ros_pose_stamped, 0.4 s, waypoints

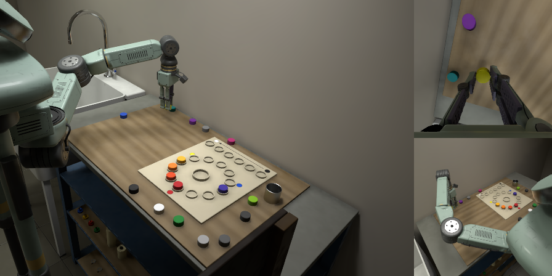R 778 125 87, 1 0 -100, -94 -34 -1, 28. Base. Camera -28 -850 678, 64 58 -51, 71 -70 9
pose: {position: {x: 0.7776, y: 0.1254, z: 0.0868}, orientation: {x: -0.817, y: 0.576, z: -0.003, w: 0.003}}
gripper: {position: 0.0281}
base: {forward: 0.0000, left: 0.0000, turn_left: 0.000}

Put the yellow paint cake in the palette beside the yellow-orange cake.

pose: {position: {x: 0.7206, y: -0.0160, z: 0.0864}, orientation: {x: -0.870, y: 0.493, z: -0.003, w: -0.003}}
gripper: {position: 0.0204}
base: {forward: 0.0000, left: -0.0001, turn_left: 0.000}
